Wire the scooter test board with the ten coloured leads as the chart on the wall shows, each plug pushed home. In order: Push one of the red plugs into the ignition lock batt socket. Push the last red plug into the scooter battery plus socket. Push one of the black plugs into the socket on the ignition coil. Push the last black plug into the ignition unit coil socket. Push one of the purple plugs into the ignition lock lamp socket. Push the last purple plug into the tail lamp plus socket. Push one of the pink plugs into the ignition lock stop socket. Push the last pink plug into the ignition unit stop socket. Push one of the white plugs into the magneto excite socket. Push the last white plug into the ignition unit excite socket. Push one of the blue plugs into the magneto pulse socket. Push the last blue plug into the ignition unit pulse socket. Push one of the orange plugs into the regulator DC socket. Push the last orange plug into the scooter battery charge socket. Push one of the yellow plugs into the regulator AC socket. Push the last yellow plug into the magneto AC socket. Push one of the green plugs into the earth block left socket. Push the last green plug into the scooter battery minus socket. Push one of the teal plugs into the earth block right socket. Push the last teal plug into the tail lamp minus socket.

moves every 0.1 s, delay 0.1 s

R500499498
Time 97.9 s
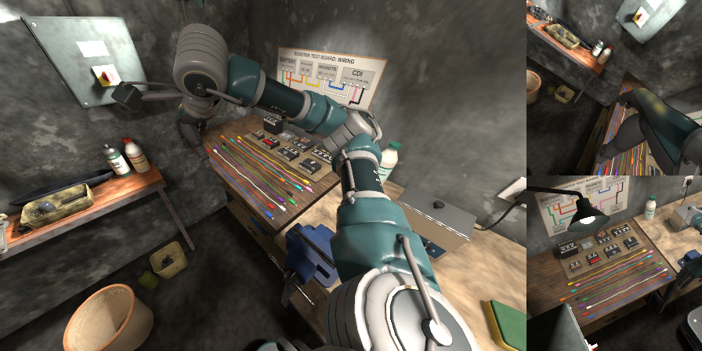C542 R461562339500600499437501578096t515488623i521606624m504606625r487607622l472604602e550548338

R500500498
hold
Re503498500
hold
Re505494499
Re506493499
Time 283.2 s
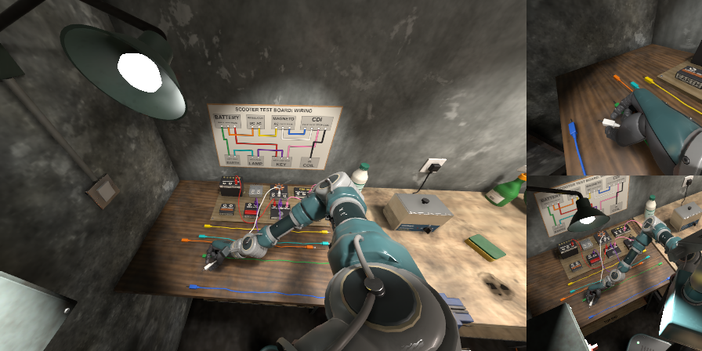C542 R450677319447574458438500579007t515531624i515562625m506544574r490540566l479539559e554591331

R500499499
hold
Rt500502500i500498500
Rt500505500i501496500
Ri501495500
Rt500504500i501495500
Rt500505498i500495498
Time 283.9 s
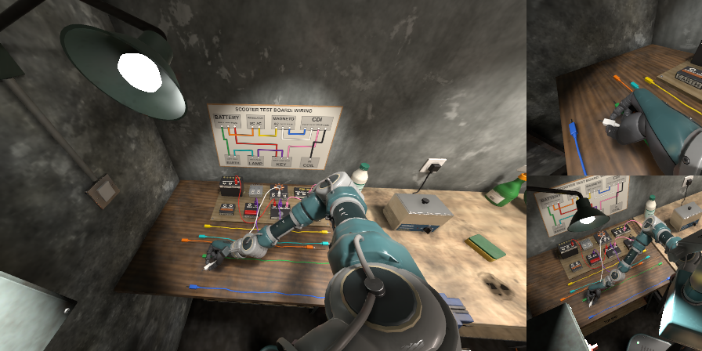C542 R450677320447574458438500579002t515535624i516560626m506544574r490540566l479539559e554590331

Rt502518493i503483493m500500498r500500498l500501498
Rt503529487i505473486m500500497r500500497l500500497
Rt504531485i506470484m500500497r500500497l501500497
Rt504531485m500500497r500500497l501501498
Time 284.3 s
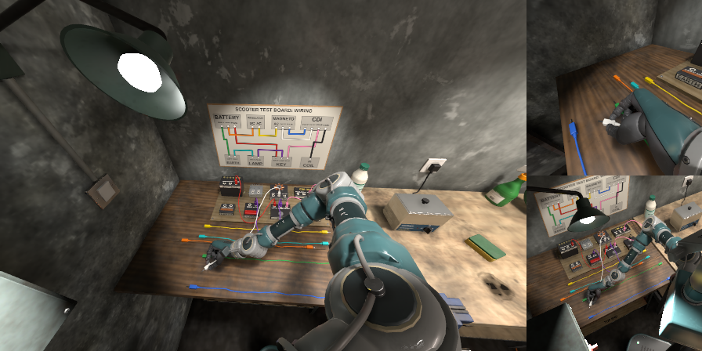C542 R450677320447574459438500579000t515537624i517557625m507544572r490540563l479539557e554590331

Rm500500497r500500497l501501498e503503498
Rt505530485m500500497r500500497l500500498
Rm500500497r500500497l500500498e505504497
R499497499
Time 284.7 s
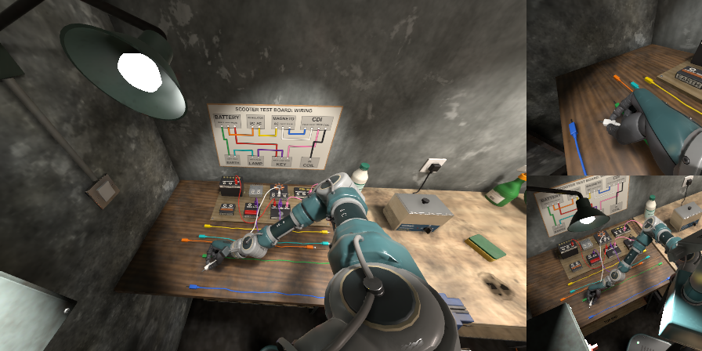C542 R450677320447574459438500579000t514537623i516557625m507544568r490540560l479540554e555591330

R500488499501501499500m500500497r500501497l500501498e505494501
R502477501502501497500e505481506
R505466503505502494500m500500497l500501498e501463513
R510459507508502490500e499451515
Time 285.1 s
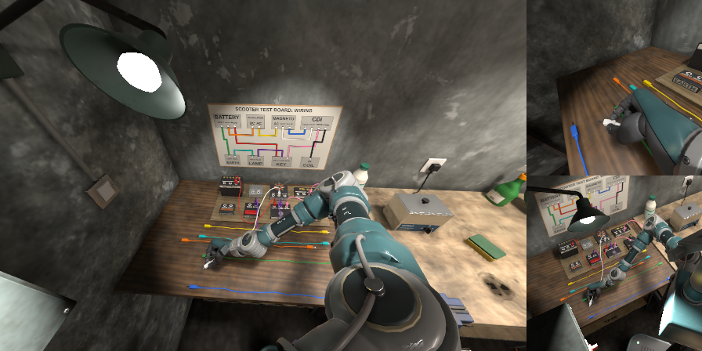C542 R450672320448576460439500579000t514537623i516558625m507544565r490541557l479541552e556588331

R521461515510503487500m500501498r499501499l500501499
R531468523511504486500e520459501
R537477528511504486500e530474493
R540484530510503486500e534485488
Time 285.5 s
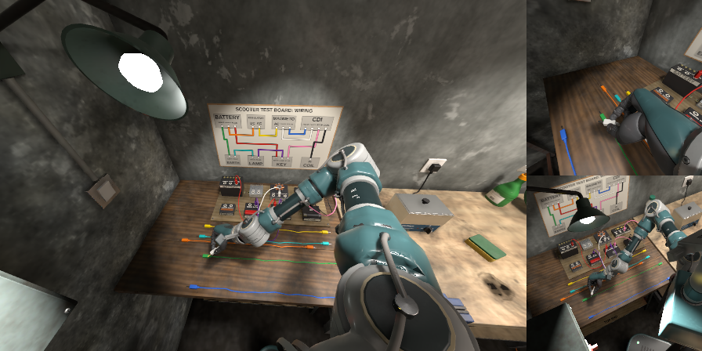C542 R459657327461588473443499582000t514537623i516558625m507545563r490542556l478542551e560569335

R540487531510503486500e531488487
R540487532511503486500e529490486
R539487531511503485500
R539488531511503485500
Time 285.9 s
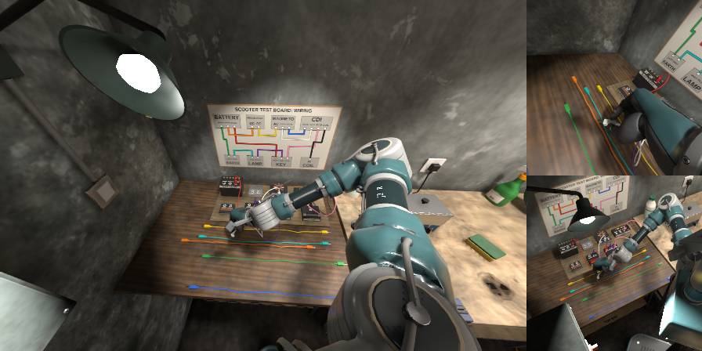C542 R477652341479597489447498584000t514537623i516558625m507545563r490542556l478542551e572563329

R540489531511503485500
R540491532511503486500t506530485r500501500
R540493532511504486500
R540496532511504485500
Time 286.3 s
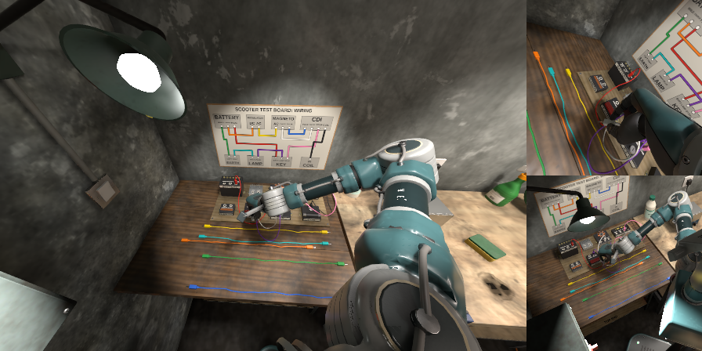C542 R497647358502600507450496587000t515537623i516558625m507545563r490542556l478542551e583561323

R540498532510503485500
R540500532510503485500
R541500532511503485500
R541500532511503485500
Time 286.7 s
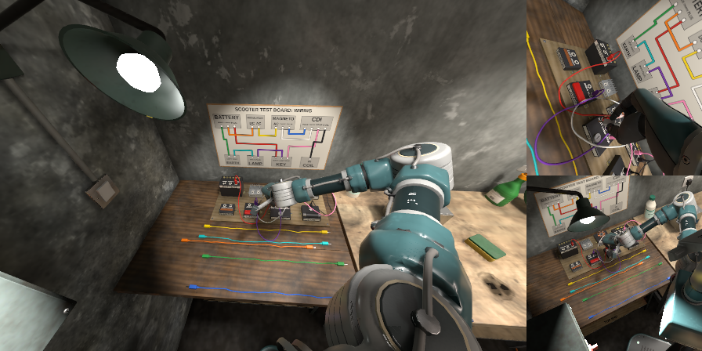C542 R513646371522596519453494588000t515537623i516558625m507545563r490543556l478542551e585561320

R541501533510503486500
R540501533510503486500
R540500532510503485500
R540501532510502485500
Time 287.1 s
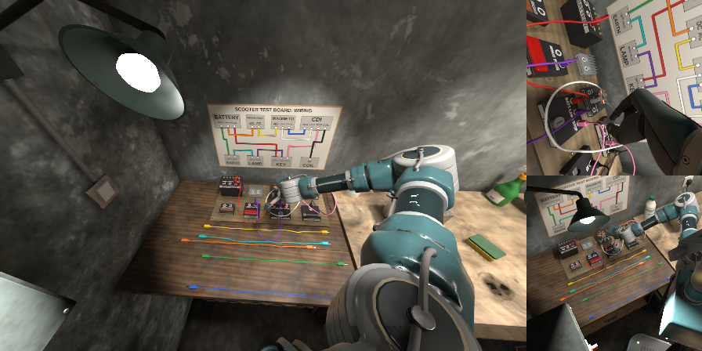C542 R532647386542585531455490589000t515537623i516558625m507545563r490543556l478542551e587562319

R537504530509502486500
R533507526508502488500
R525512519505501492500
R517516512
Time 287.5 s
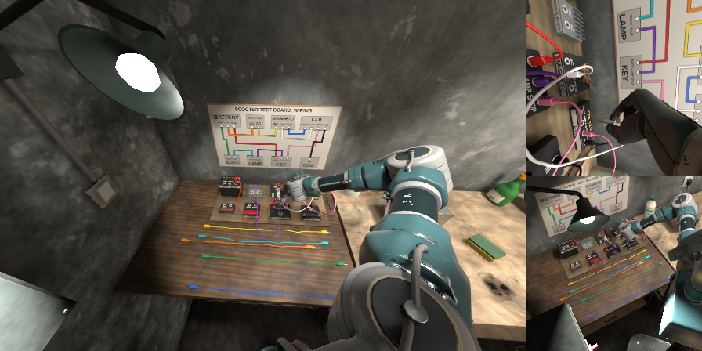C542 R548648399559570539456489589000t515537623i516558625m507545563r490543556l478542551e584563321

R508511505
R502504500
hold
hold
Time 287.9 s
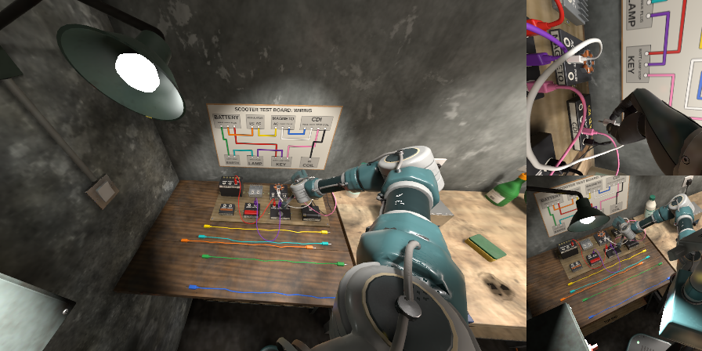C542 R553653403561568540455488589000t515537623i516558625m507545563r490543556l478542551e582565322

hold
R499506500
R499514500499500499500
R499519500498500498500
R499518500498500498500
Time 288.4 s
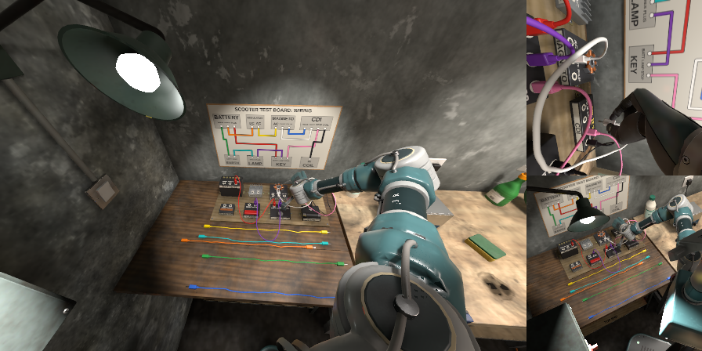C542 R553656404562568539455489589000t515537623i516558625m507545563r490543556l478542551e580566324

R500513499
R500508498499500500500
R500505498
R500504499
